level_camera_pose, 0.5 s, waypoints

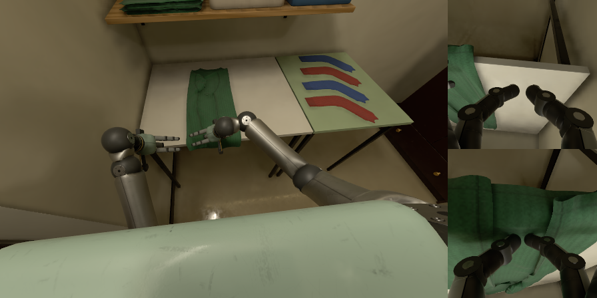R -61 644 466, -29 85 44, -93 -14 -34, 3, tips 0 -11 145, 23 102 130, 0 10 147, -23 103 129. L -292 561 350, -1 88 47, -99 4 -10, 7, tips 0 13 145, 23 -101 130, 0 -11 146, -23 -99 132. Base. Head -6 59. Camera 1414, 0 86 52, 100 0 0
R485661366471585544407486466003t500500500i500500500m500500500r500500500 L427640338499588547401504490007t500500500i500500500m500500500r500500500 B500500500 E500500

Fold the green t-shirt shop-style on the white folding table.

R485655365471586542407486466008t500494503i500501499 L427641338499588547401505490007i500498499r500497497
